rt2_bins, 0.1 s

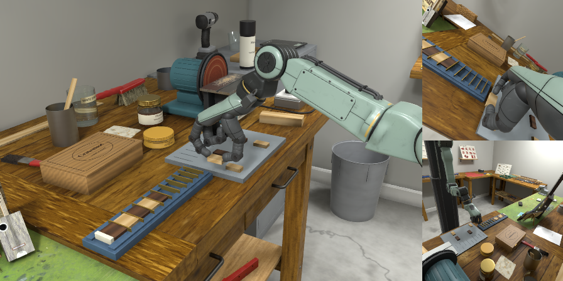R 608 -30 48, -1 5 -100, 100 6 -1, 19, tips 23 30 129, 23 81 131, 8 54 75, -13 52 67. Base. Camera 151 649 463, 52 -75 -41, -83 -56 -2

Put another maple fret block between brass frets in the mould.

0 132 143 128 130 128 128 247 128 128 128 128 128 128 128 128 128 128 128 128 128 128 128
